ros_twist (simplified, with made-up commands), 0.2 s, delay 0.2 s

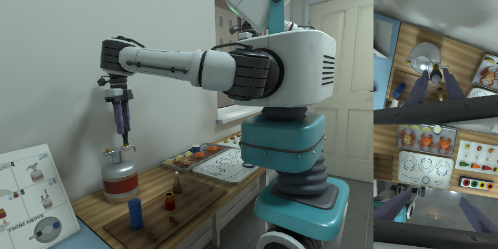R 330 -370 483, 0 0 -100, 0 -100 0, 128. L 593 206 265, -1 0 -100, 44 -90 0, 38. Base. Camera -166 671 441, 65 -73 -20, -75 -66 -6

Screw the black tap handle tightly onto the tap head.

right_twist: {linear: {x: 0.000, y: 0.000, z: 0.000}, angular: {x: 0.00, y: 0.00, z: 0.00}}
right_gripper: {position: 0.128}
left_twist: {linear: {x: -0.001, y: 0.001, z: -0.001}, angular: {x: -0.02, y: 0.00, z: 2.23}}
left_gripper: {position: 0.038}
cmd_vel: {linear: {x: 0.000, y: 0.000}, angular: {z: 0.00}}
